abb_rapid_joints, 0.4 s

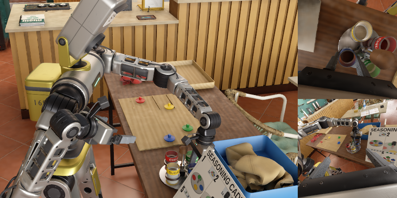R joints -20 48 75 142 -51 92 -10, 234 -266 371, 48 74 -48, 80 -59 -11, 110. L joints 82 -1 -103 52 103 -79 72, 484 -30 74, -19 -6 -98, -36 93 1, 48. Torso joints 484. Base. Camera 416 -1182 949, -9 89 -46, 99 11 2
T_ROB_R: MoveAbsJ [-20.0,48.5,74.9,142.3,-50.8,92.0,-9.7], vmax, fine, tool0;
T_ROB_R: g_MoveTo 110.0;
T_ROB_L: MoveAbsJ [82.0,-1.2,-102.8,52.0,102.7,-79.0,72.4], vmax, fine, tool0;
T_ROB_L: g_MoveTo 48.4;
Set_torso [484.1];
Set_base [0.0,0.0,0.0];

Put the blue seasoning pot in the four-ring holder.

T_ROB_L: MoveAbsJ [81.9,-1.2,-102.8,52.0,102.7,-78.9,72.4], vmax, fine, tool0;
T_ROB_L: g_MoveTo 60.4;
Set_base [-0.1,0.0,0.0];
